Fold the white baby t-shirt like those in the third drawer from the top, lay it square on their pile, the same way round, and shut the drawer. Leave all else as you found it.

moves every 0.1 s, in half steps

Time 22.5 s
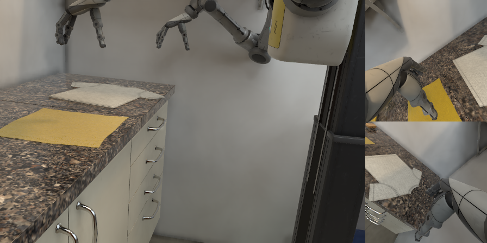C517 R493533650500600500401500511104t509490633i525612635m507613635r489613631e592529661 L429525530500600500599500489104t509510633i525388635m506387635r489387631e477479442

R503498498 L503498498
B500505500
B500518500
B500534500
B500546500
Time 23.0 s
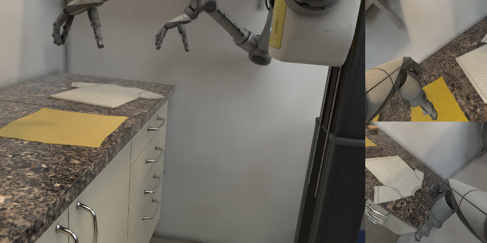C517 R493534642500600499401500511104t509490633i525612635m507613635r489613631e591529653 L428525522500600499599500489104t509510633i525388635m506387635r489387631e476479435

R499490484 B500548500
L500498493 B500542501
B500528501
hold
hold
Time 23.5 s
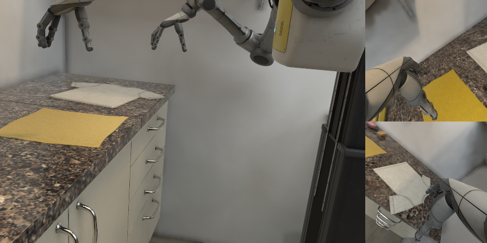C517 R490533624500600500401500511104t509490633i525612635m507613635r489613631e589529635 L426525504500600500599500489104t509510633i525388635m506387635r489387631e474479417

hold
hold
hold
hold
hold
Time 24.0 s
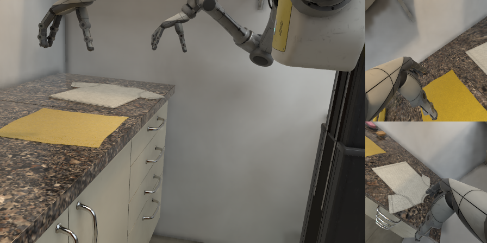C517 R490533625500600500401500511104t509490633i525612635m507613635r489613631e589529636 L426525504500600500599500489104t509510633i525388635m506387635r489387631e474479417

hold
hold
hold
R504500495501500502500
R508506490502500506500
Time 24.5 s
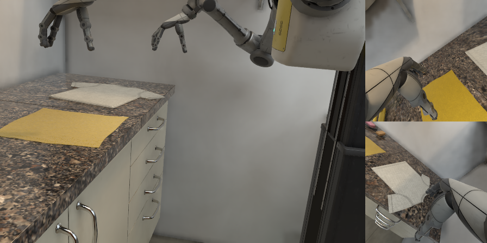C517 R491534625499600500401499511104t509490633i525612635m507613635r489613631e590530636 L426525505500600500599500489104t509510633i525388635m506387635r489387631e474479417

R512516485502500511500
R516522485502500518500
R521530481502500521500
R523536477504502524500
R522538476504502524500
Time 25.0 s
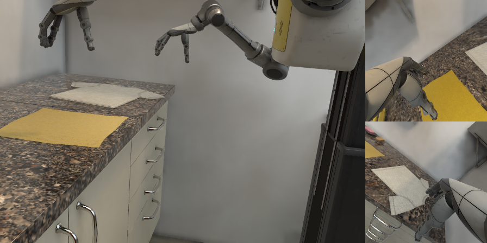C517 R495542621482598502402482512104t509490633i525612635m507613635r489613631e602541626 L426525505500600500599500489104t509510633i525388635m506387635r489387631e474479417

R522538476504500524500
R523538477504500524500
R523538477504502524500
R523538477504502524500
R522538478504500524500
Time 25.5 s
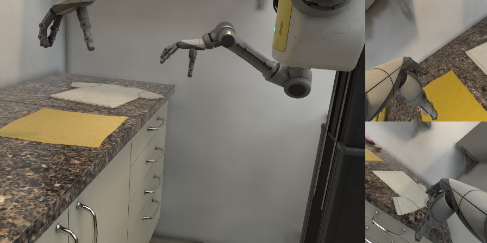C517 R499552616461592505409460512104t509490633i525612635m507613635r489613631e619553604 L426525505500600500599500489104t509510633i525388635m506387635r489387631e474479418

R522540478504500524500
R523540477504502524500
R523538477504502524500
R521538477504500524500
R522540478504500524500
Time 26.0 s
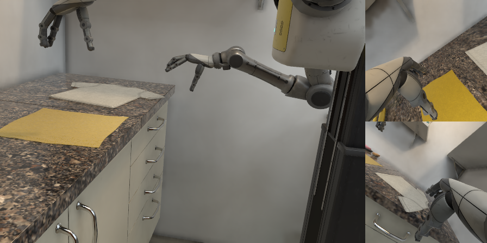C517 R504562610442581508420441510104t509490633i525612635m507613635r489613631e633557581 L426525505500600500599500489104t509510633i525388635m506387635r489387631e474479418

R522540478504502524500
R522540478502502525500
R521540477502500525500
R522540478504500524500
R522538478504500524500
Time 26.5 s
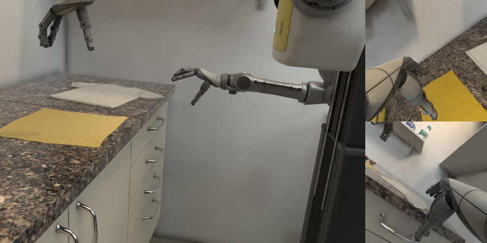C517 R509573605425565512435424509104t509490633i525612635m507613635r489613631e644553569 L426525505500600500599500489104t509510633i525388635m506387635r489387631e474479418

R522540478504500524500
R520540480504500524500
R520536482503500522500
R516530485502500518500
R511520488502500513500
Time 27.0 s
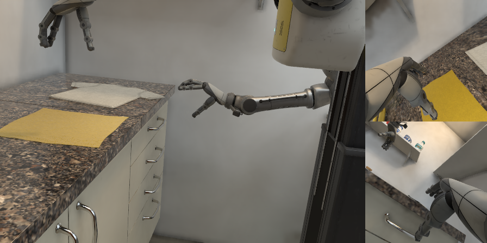C517 R513582601414549514451413507104t509490633i525612635m507613635r489613631e648550572 L426525505500600500599500489104t509510633i525388635m506387635r489387631e474479418

R506510491501500509500
R504504495
hold
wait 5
R502496499
hold
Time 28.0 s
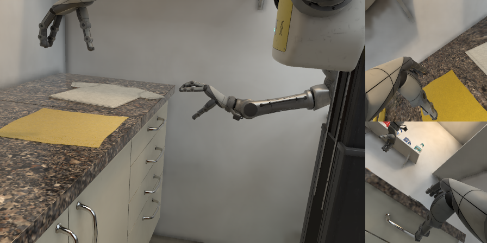C517 R514582600413547514454412507104t509490633i525612635m507613635r489613631e648550573 L426525505500600500599500489104t509510633i525388635m506387635r489387631e474479418

hold
hold
Rt500503501i500503499
Rt503523505i501514494m500509499r500503499
Rt510562501i503530483m499524495r498515495
Rt517592482i503535475m499541485r495528487
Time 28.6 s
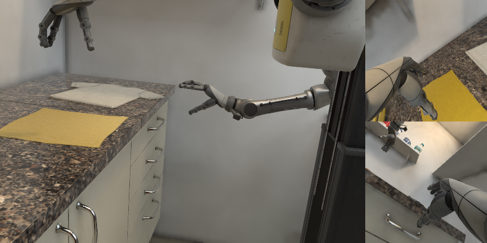C517 R514582600413547514454412507087t515528638i527634624m506630633r488623629e648550573 L426525505500600500599500489104t509510633i525388635m506387635r489387631e474479418

Rt517587469i503530474m498537482r493535479
Rt513559465i502515485m499527481r495522485
Ri501507492r497511491
Rm500505495
Rt500501499i499483510m500490508r500497502
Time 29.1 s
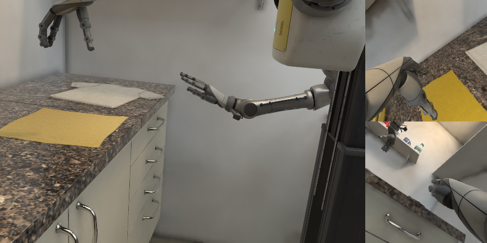C517 R514582600413547514454412507037t530604601i529652609m505664612r481651610e648550573 L426525505500600500599500489104t509510633i525388635m506387635r489387631e474479418

Rt499496504i497457513m500463518r502478512
Rt498494506i497443506m500441512r503453512
Rt498493506i498456495m500445500r504443501
Rt499495505m500467493r503457492
Rt499497503m500487496
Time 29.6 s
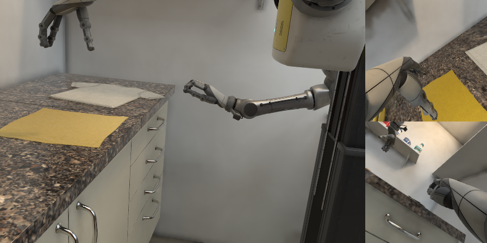C517 R514582600413547514454412507000t529597608i526604619m505596623r486587616e648550573 L426525505500600500599500489104t509510633i525388635m506387635r489387631e474479418

Rm500493496
Ri499486496m500496497
Rt500498500i499487496
R502502499
R502504499e499506503 Le498504501
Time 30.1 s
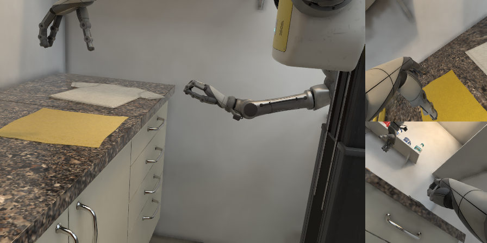C517 R514583600413547514454412507000t528595609i526603619m505591620r486585615e647550573 L426525505500600500599500489104t509510633i525388635m506387635r489387631e474479418

R501508497t500500499i499488497e499510503
R501510497e500514500 L502496499e498506501
R502512499t499497502e500516500 Le498506501
R502516499t499496504e500520500 Le498510501
R502520499t499495505e500522500 Le498510501
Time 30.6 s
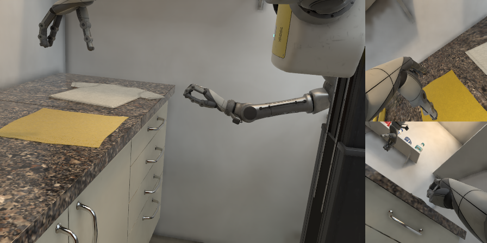C517 R514587600413547514454412507000t528593610i525602618m505591620r486585615e648553573 L426525505500600500599500489104t509510633i525388635m506387635r489387631e474481418

R502522499t500501500e499524498 Le499510503
R502524499e499528498 Le499512503
R502526499t500501498i500490498e500530500 Le499514503
R502528499i500490498e500534500 Le499516503
R502532499i500491498e499534498 Le499516503
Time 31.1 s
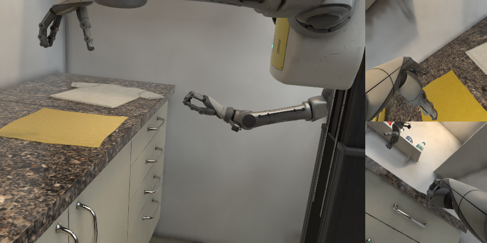C517 R514594600413547514454412507000t528592610i525601618m505591620r486585615e648561573 L426525505500600500599500489104t509510633i525388635m506387635r489387631e474484418

R502534499e499538498 Le499516503
R502536499e498540501 Le499518503
R502538499e500542500 Le501520504
R502538499t500501498e499542498 Le499518506
R502540499e497542499 Le501518504
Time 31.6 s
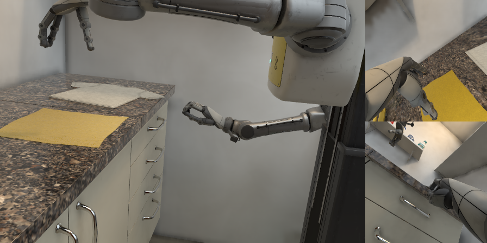C517 R514605600413547514454412507000t527591610i525601618m505591620r486585615e648571573 L426525505500600500599500489104t509510633i525388635m506387635r489387631e474489419

R502542499t500500498i500492499e498542501 Le501518504
R502544499e498544501 Le502520506
R502544499e498546501 Le500520507
R502544499e497546499 Le500520507
R502546499e497544499 Le502520506
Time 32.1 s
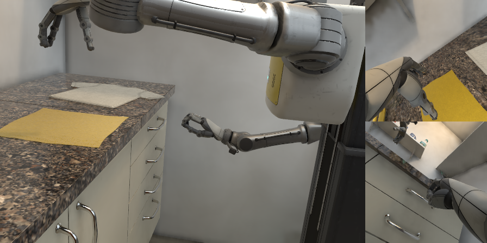C517 R514617600413547514454412507000t527590609i525600618m505591620r486585615e647583573 L426524505500600500599500489104t509510633i525388635m506387635r489387631e474494420

R502546499e497544502 Le502518506
R502544499e497544502 Le503520508
R500542500e497544499 Le503520508
R500538500e499542498 Le503520508
R502538499t501502498e500542500 Le503520508
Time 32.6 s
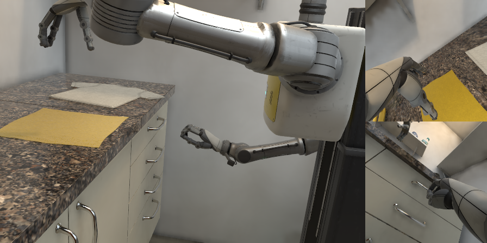C517 R514629600413547514454412507000t527590609i525600618m505591620r486585615e647594573 L426524505500600500599500489104t509510633i525388635m506387635r489387631e475499422

R502540499e500544500 Le504520509
R502542499e498544501 Le504520509
R502540499e497544499 Le504518509
R502540499t500501499e499542498 Le504520509
R502538499t500502498e499542498 Le504520509
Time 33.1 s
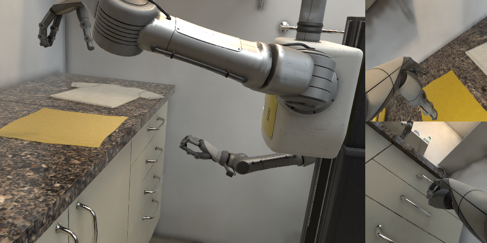C517 R514640600413547514454412507000t527590609i525600618m505591620r486585615e647605573 L426524505500600500599500489104t509510633i525388635m506387635r489387631e475504424

R502538499t500501499e500542500 Le504518509
R502536499t501502498e500542500 Le505518511
R502534499t500502499e500542500 Le505520511
R500532500t501502498e501542497 Le505520511
R499532498t500501499e501540497 Le505518511
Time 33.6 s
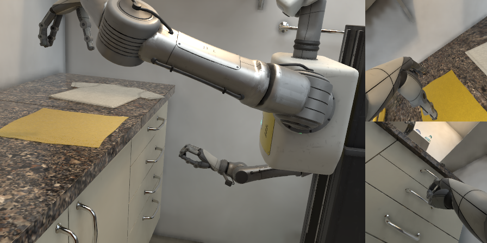C517 R514650600413547514453412507000t527590609i525600618m505591620r486585615e647616573 L426524505500600500599500489104t509510633i525388635m506387635r489387631e477508427

R501528497t500502498e500534500 Le505516508
R502526499t500501499e500528500 Le504512507
R502524499t501502498e500526500 Le504512507
R502520499e498524501 Le504512507
R502518499t500501499e500520500 L502500499e503510505
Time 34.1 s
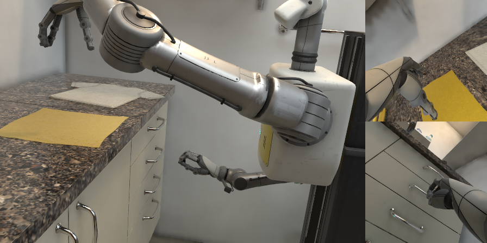C517 R514657600413547514454412507000t527590609i525600618m505591620r486585615e648624573 L426524505500600500599500489104t509510633i525388635m506387635r489387631e478512429

R500514500t501502498e497516499 Le502508503
R500512500t500501499e497514499
R502510499t501502498e498512501 L503500498
R502506499t500501499
Rt501502498
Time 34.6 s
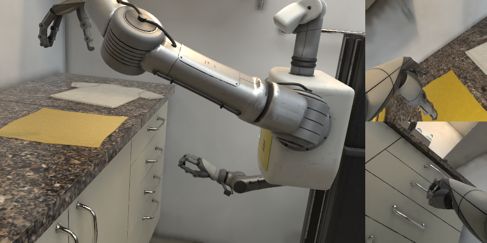C517 R514660600413547514454412507000t527590609i525600618m505591620r486585615e648627573 L426524505500600500599500489104t509510633i525388635m506387635r489387631e479513430

Rt500501499
Rt501502498
Rt500501499
Rt501502498
Rt500501499
Rt496480513i499492498
Rt496480511
Rt495477514i500493498
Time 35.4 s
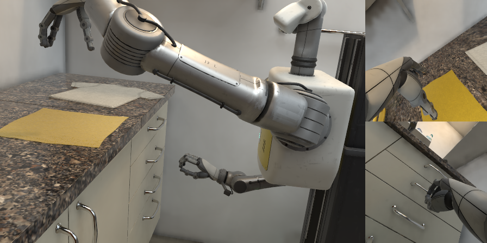C517 R514660600413547514454412507001t524574619i524592616m505591620r486585615e648627573 L426525505500600500599500489104t509510633i525388635m506387635r489387631e479513430

Rt493469515i500497499
Rt493467514i500498500
Rt493466511
Rt494464506i500499500
Rt494464502
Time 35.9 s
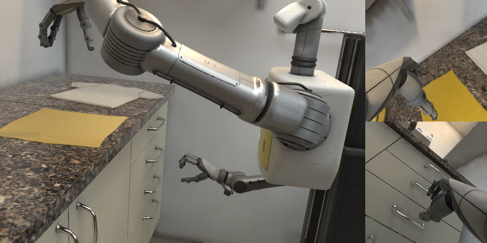C517 R514660600413547514454412507049t514525637i525590616m505591620r486585615e648627573 L426525505500600500599500489104t509510633i525388635m506387635r489387631e479513430

Rt494463498
Rt495468495i500499499
Rt497478495
hold
hold
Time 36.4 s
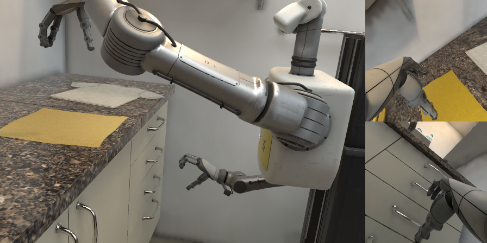C517 R514660600413547514454412507087t508486632i525589615m505591620r486585615e648627573 L426525505500600500599500489104t509510633i525388635m506387635r489387631e479513430

R499504498
R494510499499500498500
R488520500
R484528501499500496500
R478532503500500493500
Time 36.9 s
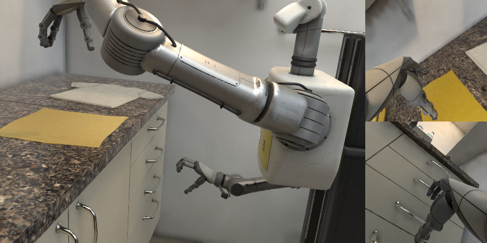C517 R511665600414549513451413508088t508486631i525589615m505591620r486585615e645629574 L426525505500600500599500489104t509510633i525388635m506387635r489387631e479513430

R473534503500500493500
R471534503498500494500
R468530502498500494500
R466526503500500493500
R466522503500502493500
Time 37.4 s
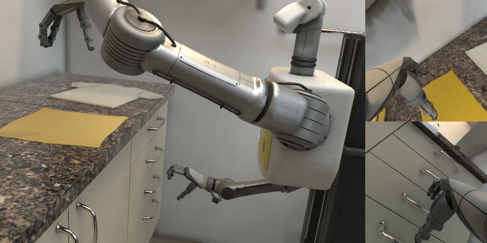C517 R502674601417554513446416508088t508486631i525589615m505591620r486585615e636634574 L426525505500600500599500489104t509510633i525388635m506387635r489387631e479513430

R464516504499502496500
R464516504
R461514506
R458512506
R461506506
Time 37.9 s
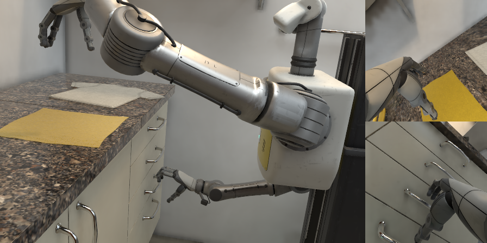C517 R492678602418555513445417509088t508486631i525589615m505591620r486585615e626640574 L426525505500600500599500489104t509510633i525388635m506387635r489387631e479513430

R466504506
R474502505
R485500503
R494498499
R499498498
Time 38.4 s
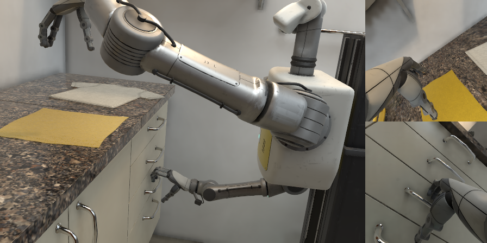C517 R487679603418556513445417509088t508486631i525589615m505591620r486585615e620642575 L426525505500600500599500489104t509510633i525388635m506387635r489387631e479513430

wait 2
R502500499
R502504499
R500508500
R500510500
R502510499
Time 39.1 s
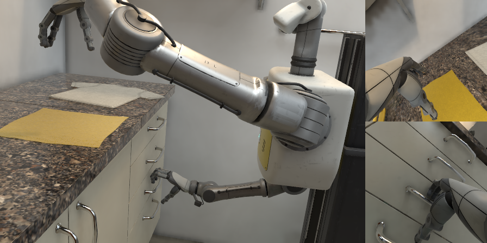C517 R486681603418556513445417509088t508486631i525589615m505591620r486585615e620642575 L426525505500600500599500489104t509510633i525388635m506387635r489387631e479513430

R502510499499498498500
R500510500
R500508500
R502508499
R502510499
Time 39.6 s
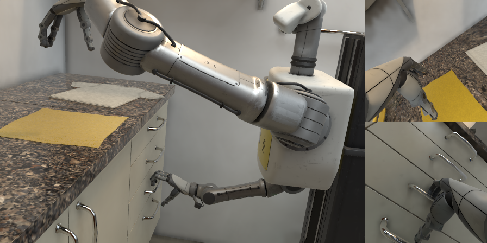C517 R487684603418556512445417509088t508486631i525589615m505591620r486585615e619642577 L426525505500600500599500489104t509510633i525388635m506387635r489387631e479513430

R502510499
R502510499
R500510500502500499500
R500510500
R502510499
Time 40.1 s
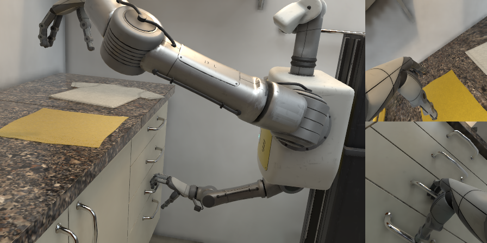C517 R487687603418557513444418508088t508486631i525589615m505591620r486585615e617642577 L426525505500600500599500489104t509510633i525388635m506387635r489387631e479513430

R502506499
hold
hold
R504498499
R509498499
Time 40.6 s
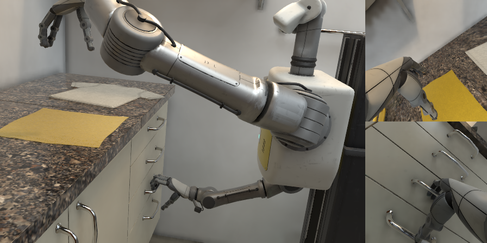C517 R487688604419557513444418508088t508486631i525589615m505591620r486585615e617642578 L426525505500600500599500489104t509510633i525388635m506387635r489387631e479513430

R517498496
R523498495
R530500495
R536498493
R542496491i500497500
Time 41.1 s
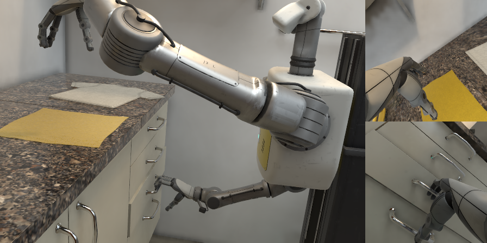C517 R493688602419558512443419509089t508486631i525592616m505591620r486588616e622641577 L426525505500600500599500489104t509510633i525388635m506387635r489387631e479513430

R545496492r500496498
R543498493
R539498494
R536498493i500500499e527488504
R536498493
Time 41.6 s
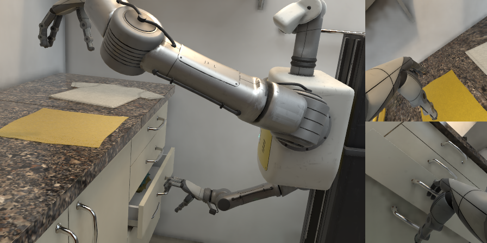C517 R502688601419557512443418508088t508486631i525589615m505591620r486585615e630637577 L426525505500600500599500489104t509510633i525388635m506387635r489387631e479513430

R539498494
R539498494
R539498494
R536498493
R536498493
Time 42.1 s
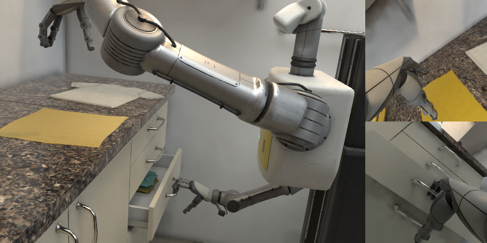C517 R511688600419557512443418508088t508486631i525589615m505591620r486585615e637634576 L426525505500600500599500489104t509510633i525388635m506387635r489387631e479513430

R537498495
R539498494
R539498494
R537498495
R537498495499500503500
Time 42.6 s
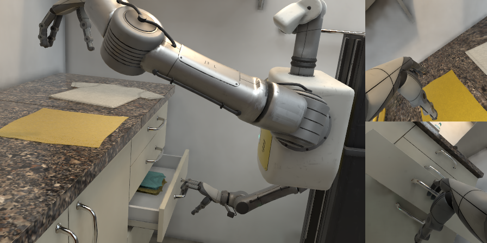C517 R520688598419557512443418508088t508486631i525589615m505591620r486585615e643630576 L426525505500600500599500489104t509510633i525388635m506387635r489387631e479513430

R538498492
R539498494
R537498495
R537498495
R539498494
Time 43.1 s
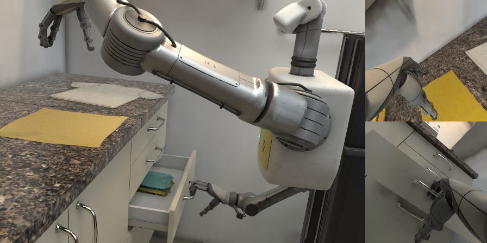C517 R529688597419557512444418508088t508486631i525589615m505591620r486585614e648626575 L426525505500600500599500489104t509510633i525388635m506387635r489387631e479513430

R539498494
R537500495
R537500495
R537498495
R539498494499502503500
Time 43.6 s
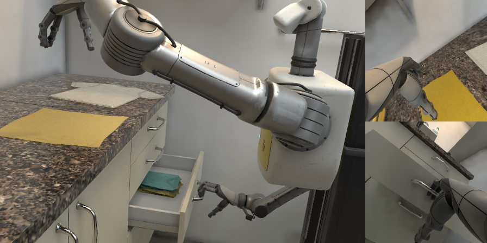C517 R538688595419557512444418508088t508486631i525589615m505591620r486585614e653622575 L426525505500600500599500489104t509510633i525388635m506387635r489387631e479513430

R539498494
R539500494
R537498495
R537498495
R537498495e515484505
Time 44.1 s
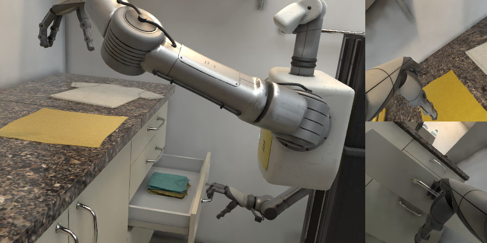C517 R547688594418556513444417509088t508486631i525589615m505591620r486585614e658618574 L426525505500600500599500489104t509510633i525388635m506387635r489387631e479513430

R539500494
R539500494
R542498494r499500500
R502496499
hold
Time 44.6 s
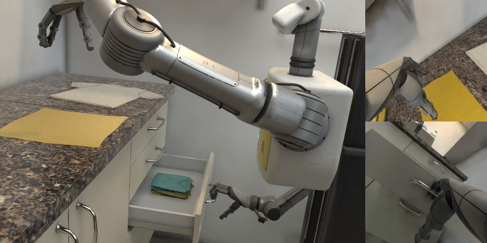C517 R549688593418556513445417509088t508486631i525589615m505591620r485585614e659616574 L426525505500600500599500489104t509510633i525388635m506387635r489387631e479513430

hold
L504500495
hold
R499498498
R493500497
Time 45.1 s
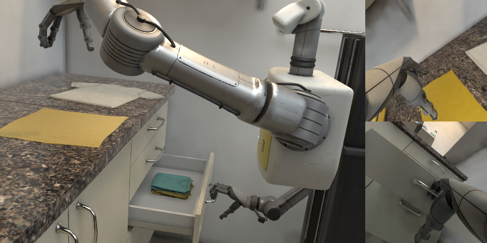C517 R549688593418556513445417509088t508486631i525589615m505591620r485585614e659616574 L426525505500600500599500489104t509510633i525388635m506387635r489387631e479513430

R486502497
R484504498
hold
R497500499
hold
hold
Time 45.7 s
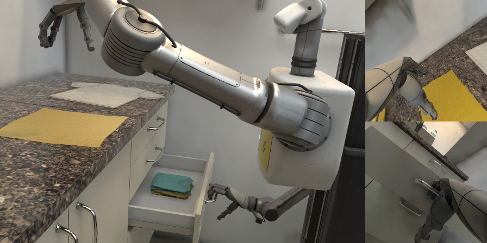C517 R547689593418556513445417509088t508486631i525589615m505590620r485585614e658618573 L426525505500600500599500489104t509510633i525388635m506387635r489387631e479513430

R500498500 E499500
E486498
E459493
E425488
E392482
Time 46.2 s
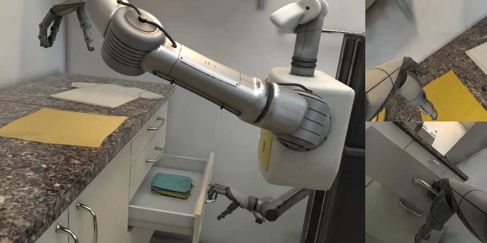C517 R547689593418556513445417509088t508486631i525589615m505590620r485585614e658618574 L426525505500600500599500489104t509510633i525388635m506387635r489387631e479513430

E369478
E358477
E361477
E378480
E407485
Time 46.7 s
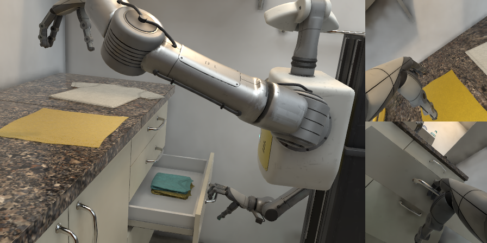C517 R547689593418556513445417509088t508486631i525589615m505590620r485585614e658618574 L426525505500600500599500489104t509510633i525388635m506387635r489387631e479513430

E443491
hold
hold
hold
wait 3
E502500
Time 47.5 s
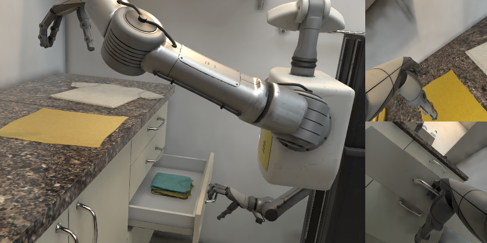C517 R547689593418556513445417509088t508486631i525589615m505590620r485585614e658618574 L426525505500600500599500489104t509510633i525388635m506387635r489387631e479513430

E516501
E543504
E577507
E609510
E633512
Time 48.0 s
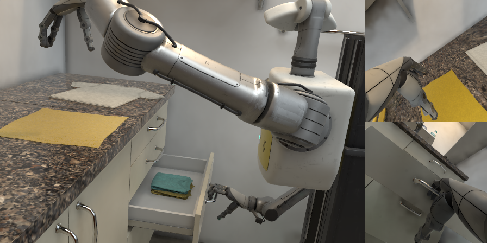C517 R547689593418556513445417509088t508486631i525589615m505590620r485585614e658618574 L426525505500600500599500489104t509510633i525388635m506387635r489387631e479513430

E644513
E642513
E626512
E598509
E562506
